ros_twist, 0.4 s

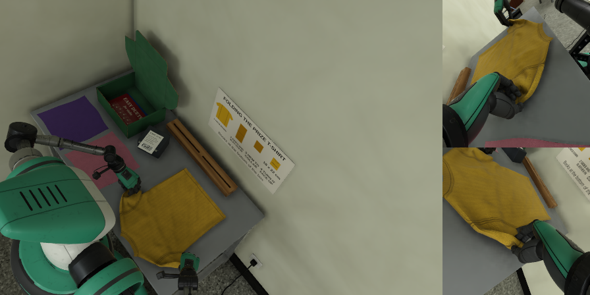R 327 -221 24, 0 -1 -100, 73 69 0, 0, tips 15 45 122, 20 58 125, 4 55 124, -13 53 122, -27 55 109. L 336 207 16, 0 1 -100, -27 96 1, 12, tips 15 -33 124, 21 -61 125, 4 -60 125, -13 -61 122, -28 -63 110. Base. Camera -28 -422 1534, 48 31 -82, 74 -64 19

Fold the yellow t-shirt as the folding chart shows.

right_twist: {linear: {x: 0.000, y: 0.000, z: 0.000}, angular: {x: 0.00, y: 0.00, z: 0.00}}
right_gripper: {position: 0.000}
right_thumb: {thumb_x: 0.000, thumb_y: 0.000, thumb_z: 0.000}
right_index: {index_x: 0.000, index_y: 0.000, index_z: 0.000}
right_middle: {middle_x: 0.000, middle_y: 0.000, middle_z: 0.000}
right_ring: {ring_x: 0.000, ring_y: 0.000, ring_z: 0.000}
right_little: {little_x: 0.000, little_y: 0.000, little_z: 0.000}
left_twist: {linear: {x: -0.013, y: 0.024, z: 0.000}, angular: {x: 0.00, y: -0.01, z: 0.34}}
left_gripper: {position: 0.013}
left_thumb: {thumb_x: 0.000, thumb_y: 0.000, thumb_z: 0.000}
left_index: {index_x: 0.000, index_y: 0.000, index_z: 0.000}
left_middle: {middle_x: 0.000, middle_y: 0.000, middle_z: 0.003}
left_ring: {ring_x: 0.000, ring_y: 0.000, ring_z: 0.000}
left_little: {little_x: 0.000, little_y: 0.000, little_z: 0.000}
cmd_vel: {linear: {x: 0.000, y: 0.000}, angular: {z: 0.000}}
